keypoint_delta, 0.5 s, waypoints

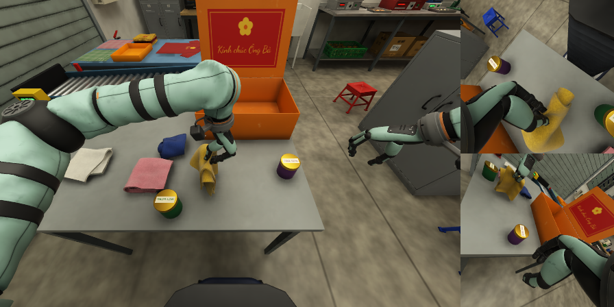R 343 314 249, 1 100 0, -71 1 71, 30, tips 13 18 104, 18 61 105, 4 61 105. L -50 338 258, -58 81 0, -81 -58 1, 2, tips 11 -25 105, 18 -40 105, 4 -40 106. Base. Head 0 36. Camera 474, 0 77 64, 100 0 0

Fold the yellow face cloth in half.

R500500501503500497497500503t500500500i500500500m500500500 L537524494485484503475482503t507459477i496526483m502514491 B500500500 E500502
